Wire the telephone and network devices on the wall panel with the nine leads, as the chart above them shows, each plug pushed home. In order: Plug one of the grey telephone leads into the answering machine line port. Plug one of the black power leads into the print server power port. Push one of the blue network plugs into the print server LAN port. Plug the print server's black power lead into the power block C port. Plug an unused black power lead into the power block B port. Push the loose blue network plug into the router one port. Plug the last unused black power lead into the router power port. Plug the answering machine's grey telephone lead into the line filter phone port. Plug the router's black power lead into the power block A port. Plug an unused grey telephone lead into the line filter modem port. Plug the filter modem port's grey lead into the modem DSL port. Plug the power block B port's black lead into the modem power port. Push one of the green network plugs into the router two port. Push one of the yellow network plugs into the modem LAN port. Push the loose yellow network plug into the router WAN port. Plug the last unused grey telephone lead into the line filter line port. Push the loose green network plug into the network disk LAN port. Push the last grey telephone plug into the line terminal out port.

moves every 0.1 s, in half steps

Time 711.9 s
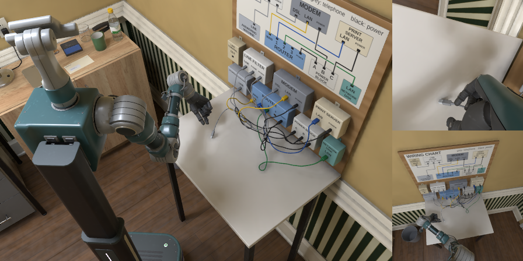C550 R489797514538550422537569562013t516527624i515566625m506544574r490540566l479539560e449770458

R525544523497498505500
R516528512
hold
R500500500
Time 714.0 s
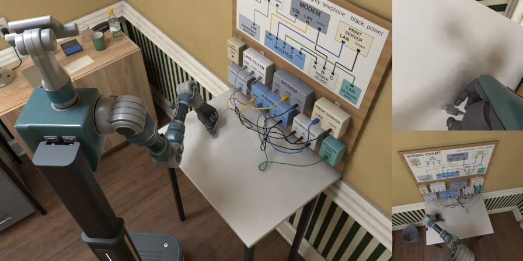C550 R495807509539551423531571563013t516527624i515566625m506544574r490540566l479539560e452771453

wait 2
Rt499504500i500495500
hold
Ri501495500
Rt500503500i501495500
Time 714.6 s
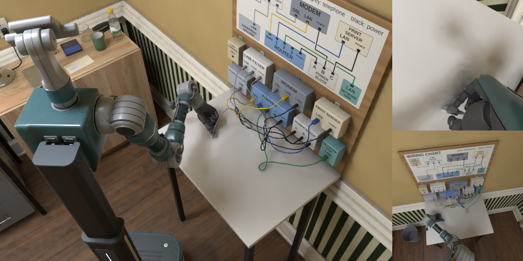C550 R495807509539551423531571563007t515531624i515562625m506544574r490540566l479539560e452771453

Rt500503500i500495500
Rt500503500i500495500
Rt500503500i500495500
Ri500496499
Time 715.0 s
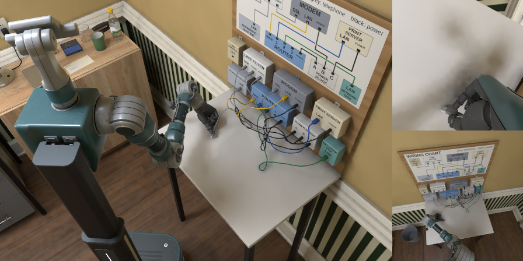C550 R495807509539551423531571563003t515533624i516558626m506544574r490540566l479539560e452771453

Rt501510497i502489496m500500498r500501498l500501498
Rt502518494i503482492m500500497r500500497l500500497
Rt503521492i504481491l501500497
Rt503522492i504480491m500500497r500500497l501500497
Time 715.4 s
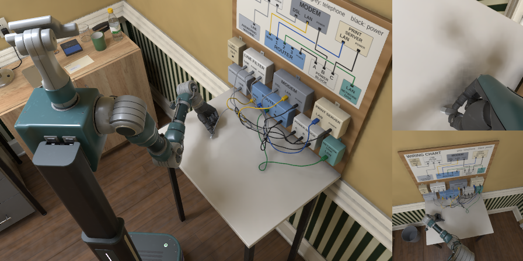C550 R495807509539551423531571563001t515534624i516555625m506544572r490540564l479539558e452771453

R497494496m500500497r500500497
R497488496m500500497l500500498
R498478499m500500497r500500497l500500498
R498466499
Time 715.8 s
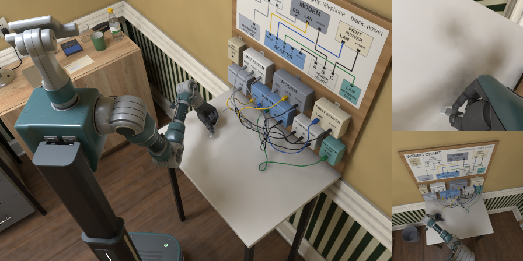C550 R495805509539551423531571563000t513534624i516555625m506544569r490540561l479539555e452771453

R499450502t506521492m500500497r500501497l500501498
R499436506504502497500
R499430511511506492500i504481492m500500497l500501498
R499434513518508484500m500500497r499501499
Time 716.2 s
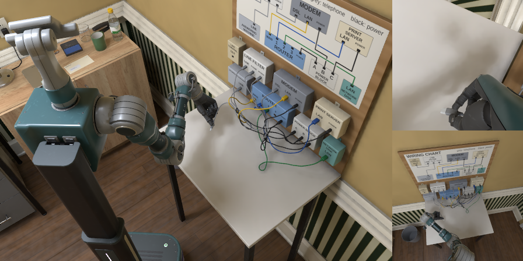C550 R496795510539552424533569564000t514534624i516555625m506544566r491540558l479540553e454770455

R499440513525512479500
R499444511528514478500
R499450511528514478500m500501499r500501499l500501499
R500454509528514478500
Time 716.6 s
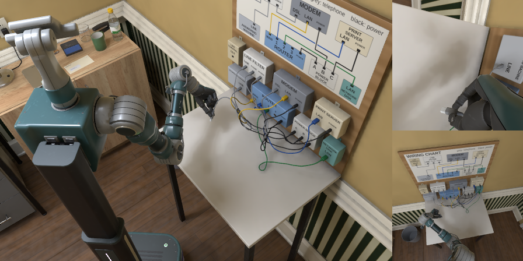C550 R496781514541561432549548573000t515535624i516556625m506544563r490541557l478541551e453770455

R500458509528514478500
R498460508527514480500r500502499
R498460508529516481500
R498462508529516481500
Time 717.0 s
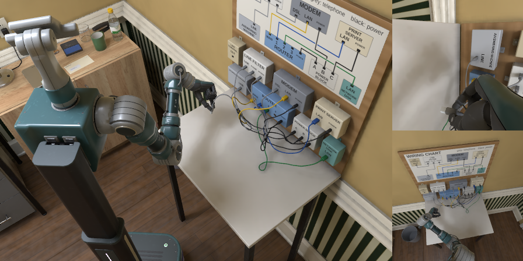C550 R496774516543567440561527575001t515535624i516556625m506545563r490543556l478542551e452770455

R498464508529516481500
R498464508528516482500
R499464506530518483500
R499466506530518483500
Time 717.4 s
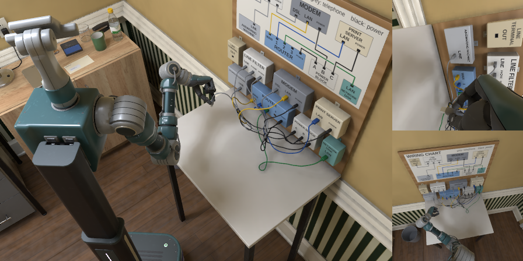C550 R497766519546574451573500569001t515535624i516556625m506545563r490543556l478542551e450771455

R497474505524514487500
R499486502
R498496499
hold
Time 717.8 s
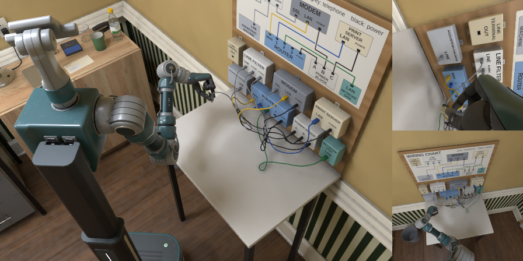C550 R497763520547577456577489563001t515535624i516556625m506545563r490543556l478542551e449771456

hold
R499486502512508493500
R499472506526516488500
R498466508531518486500
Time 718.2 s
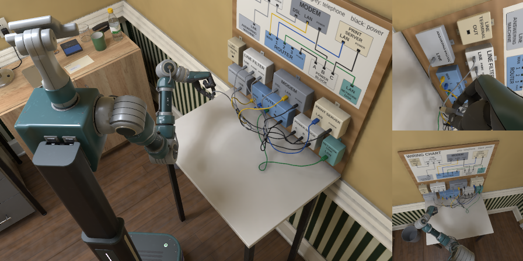C550 R497760521548578460579480558001t515535624i516556625m506545563r490543556l478542551e448771457

R498468508530518488500
R498470508530520488500
R500470509532520489500
R499470511532520489500
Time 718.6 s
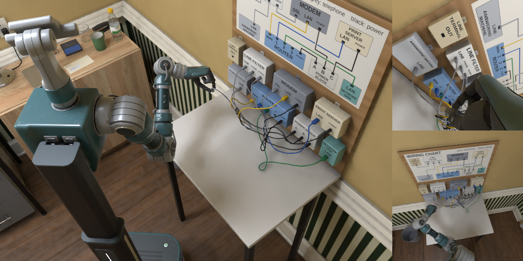C550 R498754524551582473584460537001t515535624i516556625m506545563r490543556l478542551e446770459

R498470510531520490500
R498470510530520492500
R499470511530520492500
R501470512530520492500
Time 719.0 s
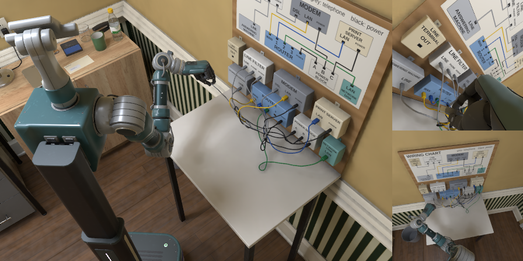C550 R498748527552584483585451518001t515535624i516556625m506545563r490543556l478542551e444769464

R500472513532520493500e499490526
R499474515532520493500e498488528
R499474515531522495500e495486529
R500476518532520497500
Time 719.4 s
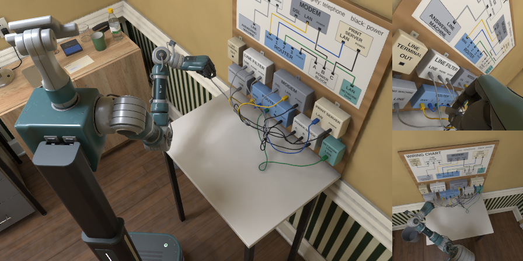C550 R499743531554584494584446493001t515535624i516556625m506545563r490543556l478542551e443766469

R501476521532520497500
R501478522532520497500
R500482524532520497500
R501486525533520500500
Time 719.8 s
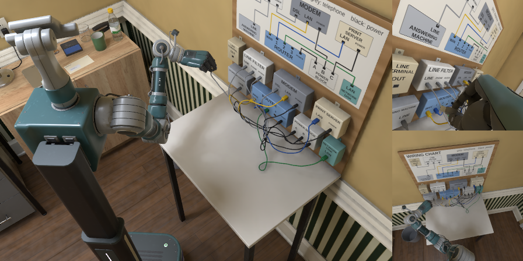C550 R499739537556583508579450465001t515535624i516556625m506545563r490543556l478542551e440762476

R502490528533520500500
R503494530532520502500
R503498532532520502500
R504500533534520503500
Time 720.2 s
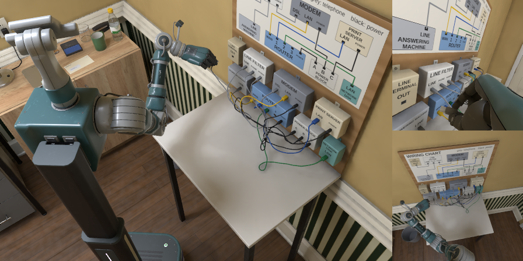C550 R501738544556580519573462444001t515535624i516556625m506545563r490543556l478542551e438758483

R504504533534520503500e507478528
R508508535533518505500e512478526
R512512535532518506500e508478526
R516520532532518506500e508480521
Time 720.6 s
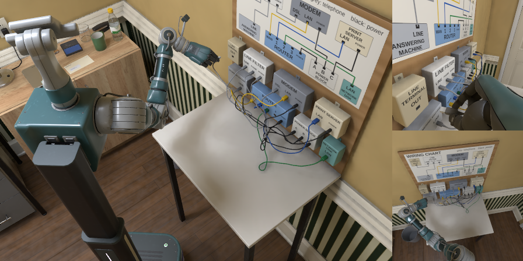C550 R503740552557577530565480427000t515535624i516556626m506545563r490543556l478542551e439753488

R519526526532518506500e508484515
R524530520531516506500
R526528519526512506500t506520493
R527522517515506505500
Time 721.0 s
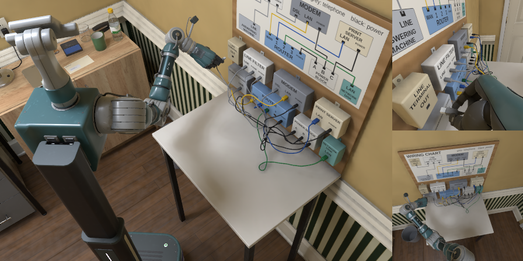C550 R508746557557572538558497419000t515535624i516556626m506545563r490543556l478542551e440751490

R527514517
R524508516502500501500
R516504512
R508500506
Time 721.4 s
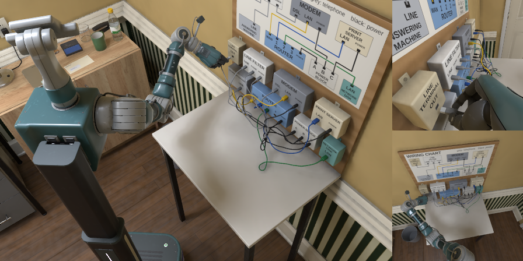C550 R514749561557572540557500418000t515535624i516556626m506545563r490543556l478542551e443749492

hold
hold
hold
hold
hold
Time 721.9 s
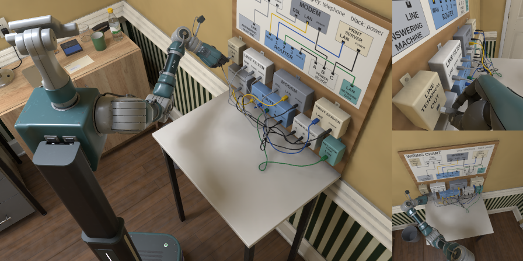C550 R514749561557572540558500418000t515535624i516556626m506545563r490543556l478542551e443748493

hold
hold
hold
hold
hold
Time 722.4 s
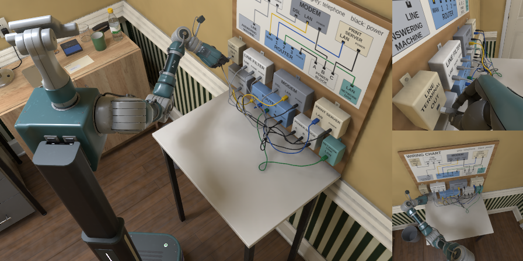C550 R514749561557572540558500418000t515535624i516556626m506545563r490543556l478542551e443748493

hold
R498496499496506503500
R500494500493512506500
R501492503490516506500
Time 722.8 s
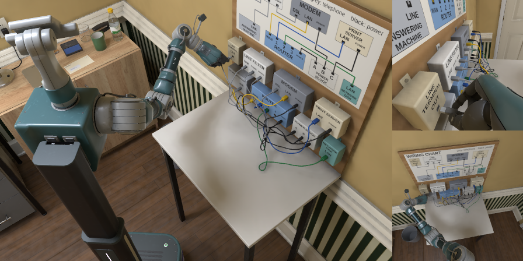C550 R515748561557575534553498415000t515536624i516556626m506545563r490543556l478542551e444746495

R499496502490514506500
R500496500496508505500
R502496501
hold
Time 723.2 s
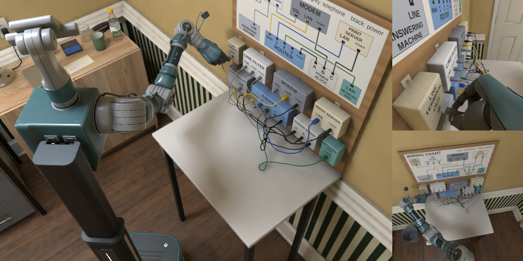C550 R515748562557577529549497413000t515536624i516556626m506545563r490543556l478542551e445741498

hold
hold
hold
hold
R497498496
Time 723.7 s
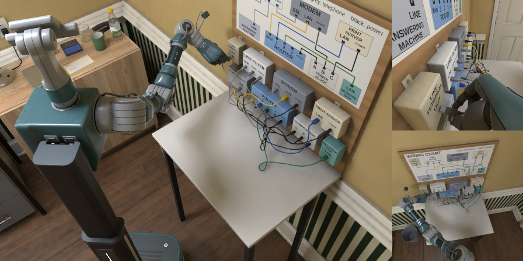C550 R515748562557577529549497413000t516536624i516557626m506545563r490543556l478542551e445741498

hold
hold
hold
hold
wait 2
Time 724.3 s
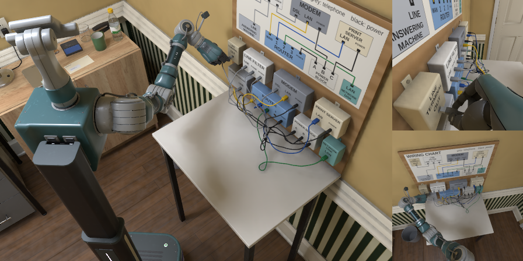C550 R515748562557577529549497413000t516536624i516557626m506545563r490543556l478542551e445741498

hold
hold
hold
hold
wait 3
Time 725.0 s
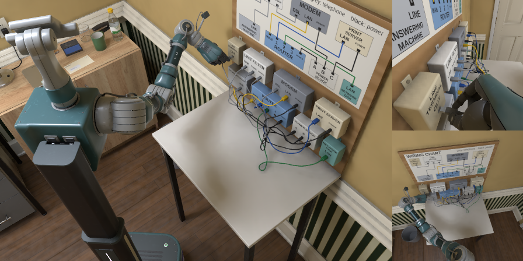C550 R515748562557577529549497413000t516536624i516557626m506545563r490543556l478542551e445741498

hold
hold
hold
hold
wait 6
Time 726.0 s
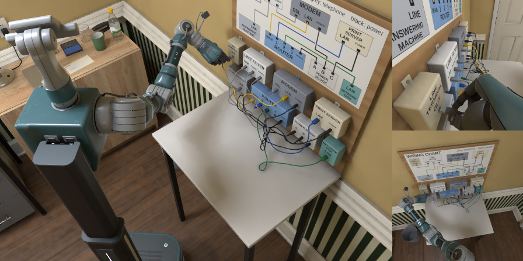C550 R515748562557577529549497413000t516536624i516557626m506545563r490543556l478542551e445741498

hold
hold
hold
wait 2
R495498497495500502500
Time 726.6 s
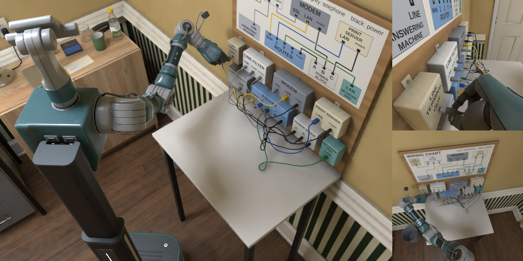C550 R515748562557577529549497413000t516536624i516557626m506545563r490543556l478542551e445741498

R493498497491500505500
R496498498494500504500
R500498500
hold
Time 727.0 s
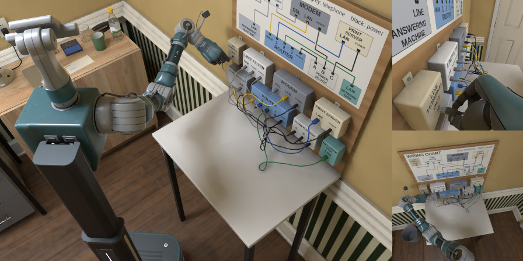C550 R515748562555580526549494413000t516536624i516557626m506545563r490543556l478542551e446740499

hold
R499498497
hold
hold
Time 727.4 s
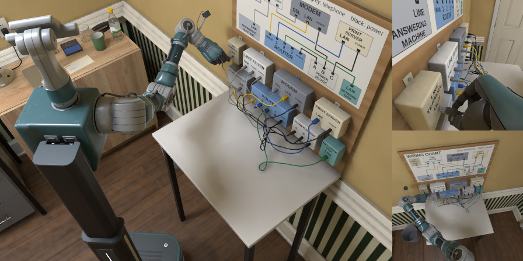C550 R515748562555580526549494413000t516536624i516557626m506545563r490543556l478542551e446739499

hold
hold
hold
Ri504478491
hold
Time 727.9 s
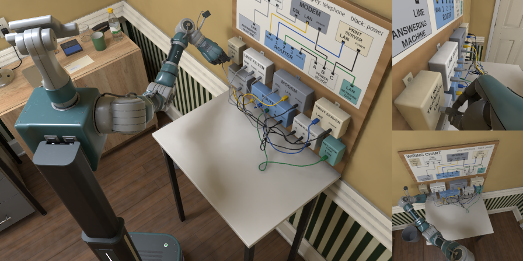C550 R515748562555580526549494413000t516536624i516557626m506545563r490543556l478542551e446739499

hold
hold
hold
hold
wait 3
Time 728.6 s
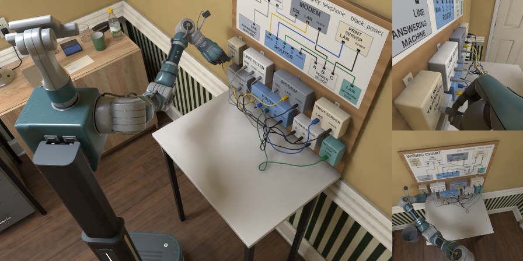C550 R515748562555580526549494413000t516535624i516556626m506545563r490543556l478542551e446739499

hold
hold
hold
hold
Rt503519493i504478490
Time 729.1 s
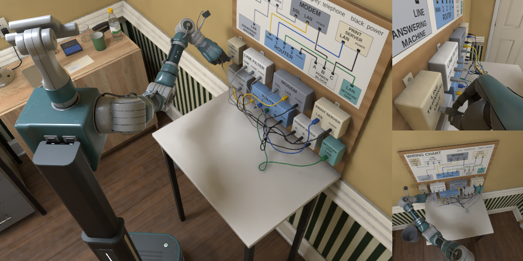C550 R515748562555580526549494413000t516535624i516556626m506545563r490543556l478542551e446739499

hold
hold
hold
R498496499497502501500
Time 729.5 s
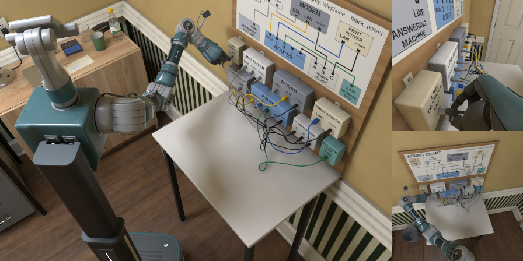C550 R515748562555580526549494413000t515535624i518556626m506545563r490543556l478542551e446739499

R500496500t506519493
R502496501497500501500
R502498501
R502496501
